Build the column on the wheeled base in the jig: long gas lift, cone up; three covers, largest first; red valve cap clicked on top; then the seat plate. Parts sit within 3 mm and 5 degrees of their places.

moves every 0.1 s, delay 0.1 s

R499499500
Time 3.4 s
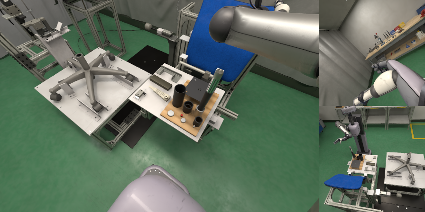C558 R588534338569499573572510432080t513490603i518589604m503589605r489590602e560520254 E536558

B500503503
B500510511
B501519522
B501529533
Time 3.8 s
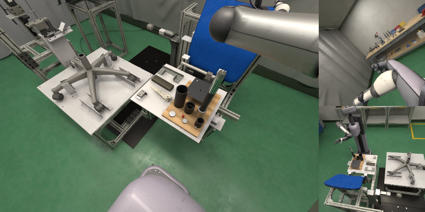C558 R588534339569499573572511432080t513490603i518589604m503589605r489590602e559520255 E536558

B501539544
B500548553
B500555561
B500561568
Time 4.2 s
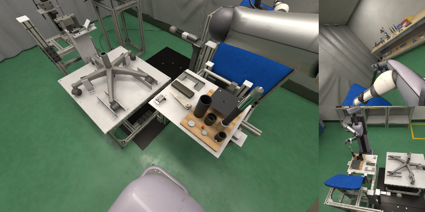C558 R587534339569499573572510432080t513490603i518589604m503589605r489590602e562520251 E536558

R498499499 B500565574
B499569578
B498571581
B498572582
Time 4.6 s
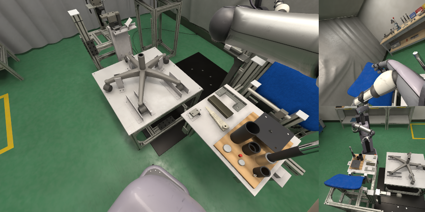C558 R588534338569499573572510432080t513490603i518589604m503589605r489590602e563520250 E536558

B499571580
B499569577
B499565573
B499559568
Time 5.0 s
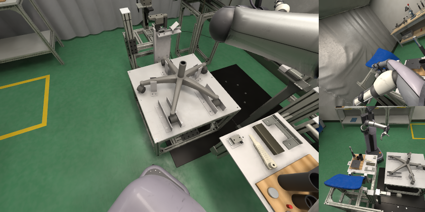C558 R588534338569499573572510432080t513490603i518589604m503589605r489590602e563520250 E536558

B500552560
B501545552
B501537542
B501528531
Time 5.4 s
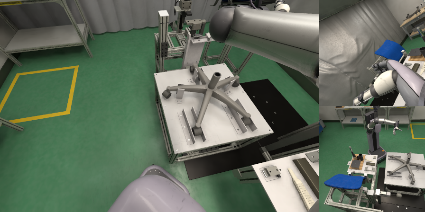C558 R588534338569499573572510432080t513490603i518589604m503589605r489590602e560520254 E536558

B500518520
B500508510
hold
hold
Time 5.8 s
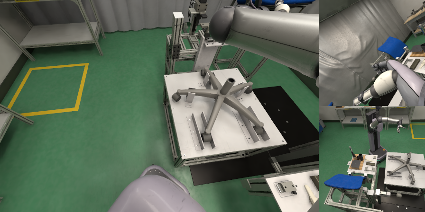C558 R588534338569499573572510432080t513490603i518589604m503589605r489590602e560520254 E536558

hold
hold
hold
hold
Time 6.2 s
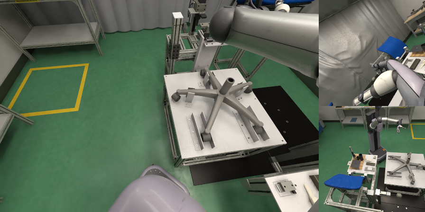C558 R588534338569499573572510432080t513490603i518589604m503589605r489590602e560520254 E536558

hold
E494499
E476497
E446493
E412488
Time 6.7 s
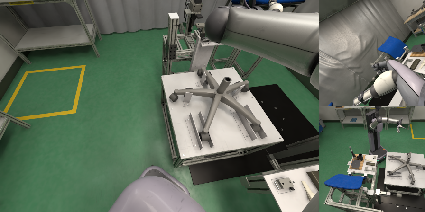C558 R585534340567499574574510434080t513490603i518589604m503589605r489590602e559520256 E535558

E382483
E360480
E348479
E347479
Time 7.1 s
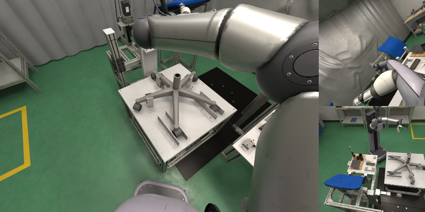C554 R521536365522499597597510478080t513490603i518589604m503589605r489590602e539522279 E506554

E359480
E381483
E413488
E448493
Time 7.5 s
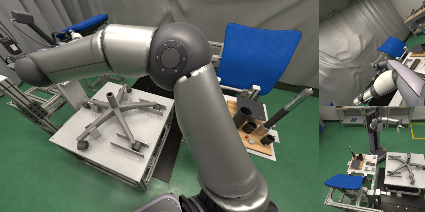C549 R443538352465499594593510535080t513490603i518589604m503589605r489590602e506523289 E472549

hold
hold
hold
hold
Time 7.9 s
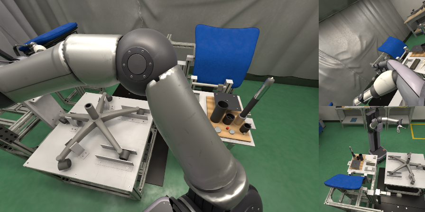C548 R427538343453499588588510546080t513490603i518589604m503589605r489590602e498524289 E465548

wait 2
B501501500
B506509500
B514522500
B523535500
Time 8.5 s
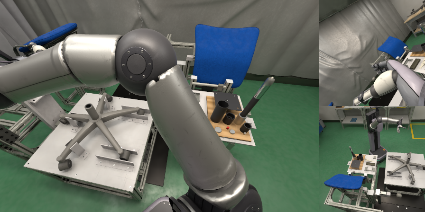C548 R427538342453499588588511546080t513490603i518589604m503589605r489590602e497524289 E465548

B528541501
B527541501
B521533500
B513519500
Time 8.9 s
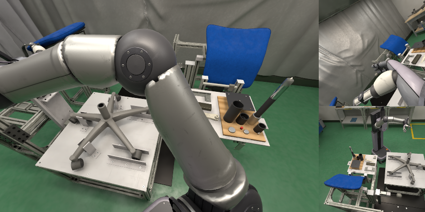C548 R427538342453499588588510546080t513490603i518589604m503589605r489590602e501524289 E465548

hold
hold
hold
hold
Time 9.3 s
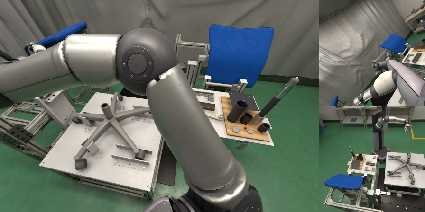C548 R427538342454499589588511546080t513490603i518589604m503589605r489590602e497524289 E465548

hold
hold
hold
hold
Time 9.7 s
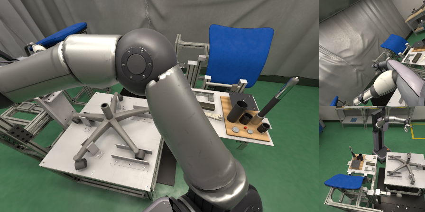C548 R427538343453499588588510546080t513490603i518589604m503589605r489590602e498524289 E465548

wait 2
R500502499
R500508499e500508500
R500517499e500517500
R500526499e500525500
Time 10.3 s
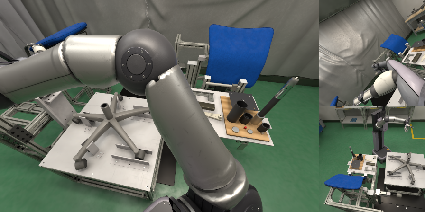C548 R427538342453499588588510546080t513490603i518589604m503589605r489590602e498524289 E465548

R500532499e499529501
R500531499e499529501
R500529499e500528501
R500525499e500527500
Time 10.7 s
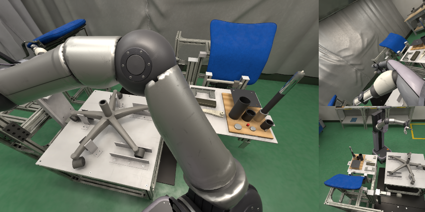C548 R427540342453499588588510546080t513490603i518589604m503589605r489590602e498524289 E465548

R500519499e501525499
hold
hold
hold
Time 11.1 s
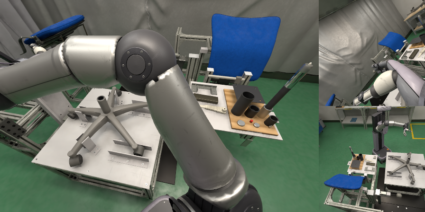C548 R427538342453499588588510546080t513490603i518589604m503589605r489590602e498524289 E465548

hold
hold
R507500503
R517499506499501500500
R533497513497503499500
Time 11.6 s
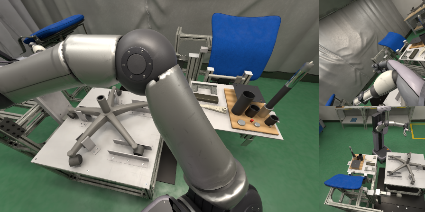C548 R427538342453499588588510546080t513490603i518589604m503589605r489590602e498524289 E465548

R547496518496504499500
R559495524495505498500
R568495527494506498500
R572495529493506498500
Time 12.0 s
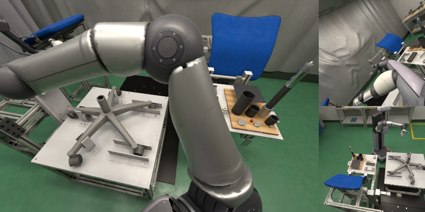C548 R441537348456503590590511543080t513490603i518589604m503589605r489590602e509520293 E465548

R574495529493506498500
R574495529494506498500
R574495529494506498500
R574496527494506498500
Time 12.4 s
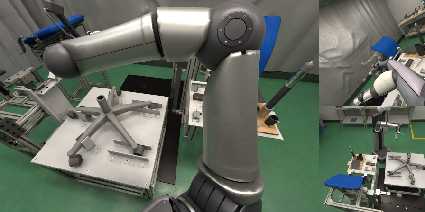C548 R465536358462510592592512536080t513490603i518589604m503589605r489590602e530518296 E465548

R575497525493507498500
R576499522493507498500
R575500520493507498500e561529505
R575503516493506498500e562545512
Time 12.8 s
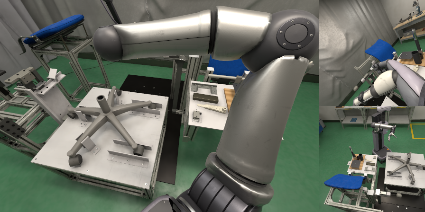C548 R490535367469518594595512529080t513490603i518589604m503589605r489590602e550521297 E465548

R575504514494506498500e561560516
R576506510494507498500e556568514
R577507507494507498500e548573510
R577510503494507498500e541573504
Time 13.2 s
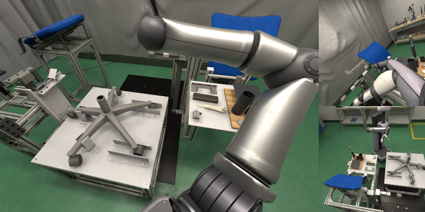C548 R512536372475525593597512523080t513490603i518589604m503589605r489590602e570538301 E465548

R577512500494507498500e535570497
R576514496494507498500e530565491
R576515493494507498500
R574516489494507498500
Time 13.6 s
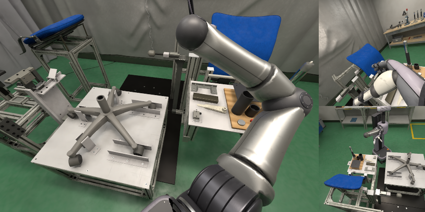C548 R540540373483533593598511514080t513490603i518589604m503589605r489590602e582561301 E465548

R573517486494507498500e520547477
R571519483494506498500
R570521480494506498500
R568522477494506498500
